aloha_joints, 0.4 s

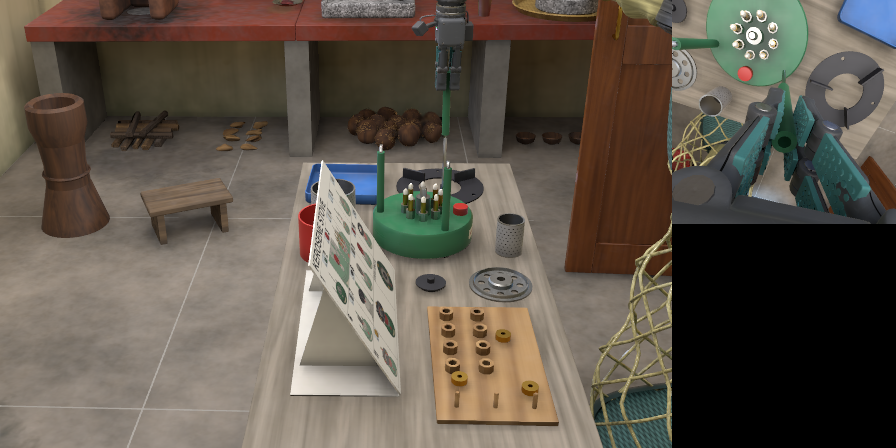R joints 109 67 79 124 99 91 -113, 591 -309 352, 0 1 -100, -18 -98 -1, 12. Torso joints 735. Camera 1159 1412 943, -16 -87 -47, -98 19 -2
[1.894, 1.177, 1.375, 2.170, 1.730, 1.581, -1.978, 0.11, 0.735]

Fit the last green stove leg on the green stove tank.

[1.846, 1.180, 1.328, 2.180, 1.663, 1.515, -1.974, 0.00, 0.735]
